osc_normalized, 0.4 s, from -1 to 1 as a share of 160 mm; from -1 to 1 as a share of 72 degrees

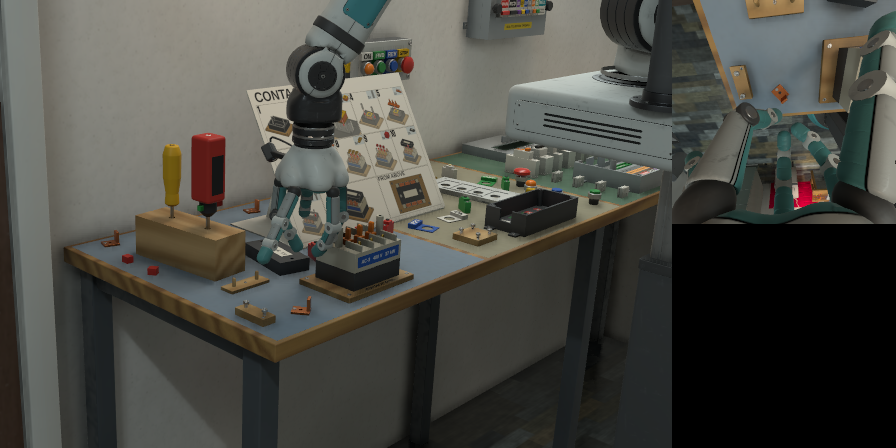R 331 443 108, 0 0 -100, -86 -51 0, 18, tips 0 -17 146, 112 -36 130, 10 14 147, -10 14 146, -113 -37 129. Base. Camera -552 1370 548, 64 -71 -30, -73 -68 4

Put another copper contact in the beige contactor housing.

[-0.013, 0.033, -0.287, -0.006, 0.000, 0.058, 0.77, 0.000, 0.000, 0.000, 0.000, 0.000, 0.000, 0.000, 0.000, 0.000, 0.000, 0.000, 0.000, 0.000, 0.000, 0.000, 0.000, 0.000, 0.000]
